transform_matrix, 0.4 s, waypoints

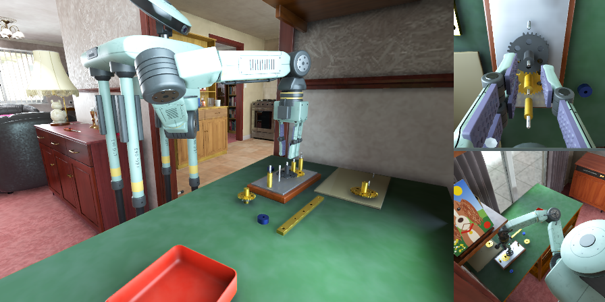R 614 114 912, 0 0 -100, -100 0 0, 25. Base. Camera 931 -485 1083, -67 70 -25, 72 69 -1
matrix: 0.003 -1.000 0.004 0.614 -1.000 -0.003 -0.004 0.114 0.004 -0.004 -1.000 0.912; gripper: 0.025
base: 0.000 0.000 0.000

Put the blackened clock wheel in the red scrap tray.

matrix: 0.004 -1.000 0.005 0.614 -1.000 -0.004 -0.002 0.113 0.002 -0.005 -1.000 0.869
